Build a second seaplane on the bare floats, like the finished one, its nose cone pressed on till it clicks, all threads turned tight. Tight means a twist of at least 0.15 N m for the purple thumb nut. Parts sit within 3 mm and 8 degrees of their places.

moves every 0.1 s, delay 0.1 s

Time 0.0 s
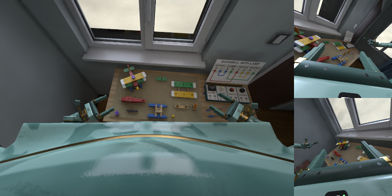C566 R592649310428508569569519570110e599598227 L446659312585507552551466421110e403602234

hold
R499496503499500499500 L498496503500499501500
R497490507498501497500 L494489508499498503500
R494481512497503495500 L488480514498496506500
R491474517495504492500 L483473519497494508500
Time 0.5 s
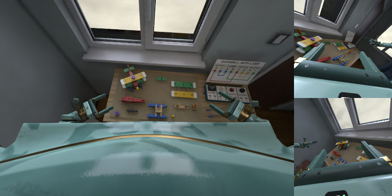C566 R592646312429511569570519569110e599598225 L444656314584511554554467423110e401601233

R489466523494505490500 L478465524497493510500
R487459528493506489500 L474459530497492512500
R487455531492506488500e516487494 L473456533496491513500
R486454532492506487500 L472454534496490513500
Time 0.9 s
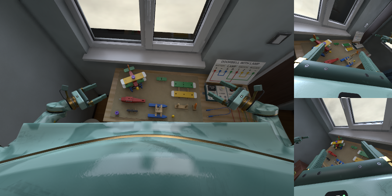C566 R587631323437529572577514562110e602595217 L435641326574526562567474430110e390594229

R486455531492506488500 L472455533496490513500
R486454530492506488500e531476525 L472454533496491513500
R489460526493505490500e524481528 L474457531496491512500
R492469520495505492500e516486526 L476462527497492511500
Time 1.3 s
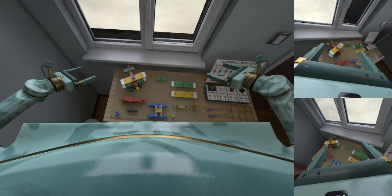C566 R581612336450548572584505555110e614586223 L423622340559543569580485441110e372575236

R494475516496504494500 L476464524497492510500e481447526
R496480512497503495500 L477465522497493509500
R497485509497502496500 L480469520497493508500
R498491505 L483475516498494507500
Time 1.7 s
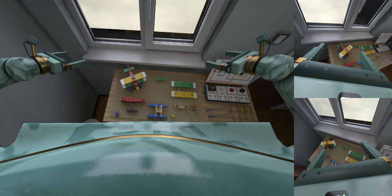C566 R579602342458556572587501550110e619581233 L413607350544554572587495450110e363553247

L488482512498496505500
R500500499500500500500 L494491506499498503500
L498497502500499501500
hold
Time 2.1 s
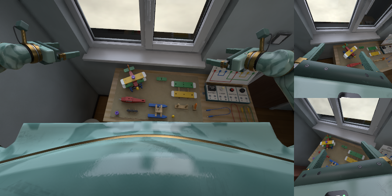C566 R578601343460557571587500549110e620580235 L409601355537558573589500455110e363551249

R500500500
hold
B500498494
B501493484
B502488472
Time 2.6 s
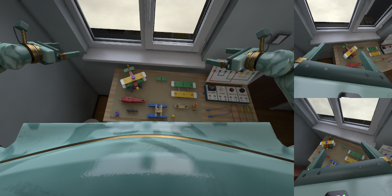C566 R578601343459557571587500549110e620580235 L409601355537557573589500455110e363551249

B503483462
B503479452
B503475443
B504472435
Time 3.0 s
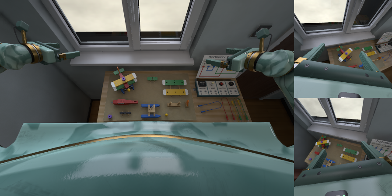C566 R578601343460557571587500549110e620580235 L409601355537557573589500455110e363551249

B504469429
L501499499 B504467423
B504465420
B504465421
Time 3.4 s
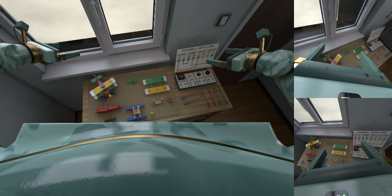C566 R579601343460557571587500549110e621580235 L409601355537557573589500455110e364551249

B503466422
B503466422
B504468426
B504471433
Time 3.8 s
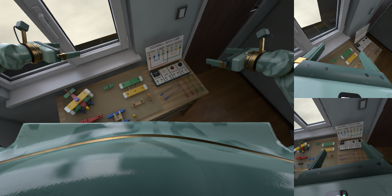C566 R578601343459557571587500549110e620580235 L409601355537558573589500455110e363551249

B503474440
B503478449
B503482458
B502486469
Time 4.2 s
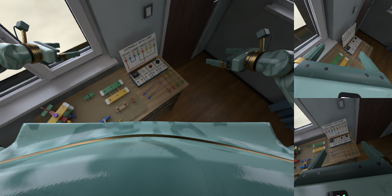C566 R578601343459557571587501549110e619580235 L409601355537558573589500455110e362551249

B501491479
B501496491
hold
hold
